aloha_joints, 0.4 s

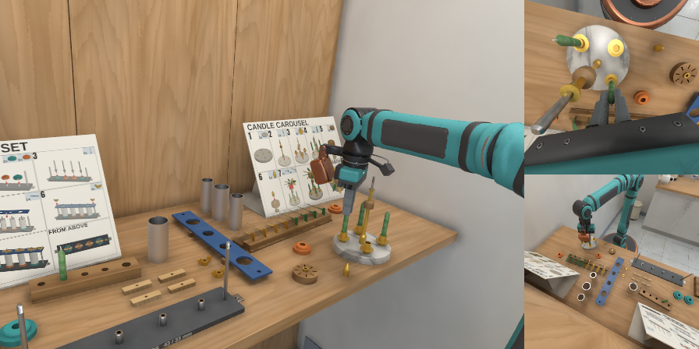R joints 26 -13 109 0 84 -39, 475 -203 116, 0 0 -100, -22 97 0, 11. Camera 56 700 517, 59 -74 -32, -77 -64 8
[0.456, -0.230, 1.898, 0.001, 1.467, -0.683, 0.10]

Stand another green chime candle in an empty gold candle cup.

[0.455, -0.229, 1.916, 0.001, 1.448, -0.681, 0.08]
